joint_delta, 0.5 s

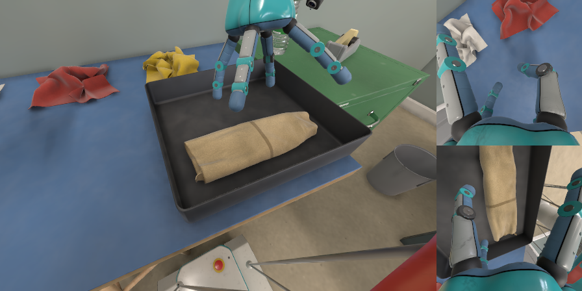R joints 64 52 -70 115 98 -90 -55, 312 -184 108, -38 3 -92, -59 77 27, 126, tips 0 -73 123, 98 0 106, 0 99 106, -72 0 123. L joints 73 62 -76 122 -124 74 7, 481 221 158, 48 -1 -88, 25 -96 15, 40, tips 0 27 123, 96 0 108, 0 -27 123, -96 0 108. Torso joints 466. Base. Head -26 52. Camera 144 -33 253, 56 -27 -78, -44 -90 0

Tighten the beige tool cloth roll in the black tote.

R490495493495485507495500t500501500i500500500m500500500r499500500 L500500500499501500500500t500500500i500500500m500500500r500500500 B500500500
